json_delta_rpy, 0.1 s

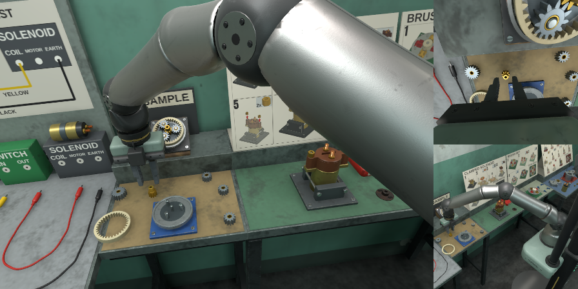R 562 429 57, 0 0 -100, 0 -100 0, 28. Camera 55 283 488, 82 -5 -57, -11 -99 -7

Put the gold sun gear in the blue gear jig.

{"arm": {"position": {"x": -0.2, "y": 0.2, "z": -5.4}}}
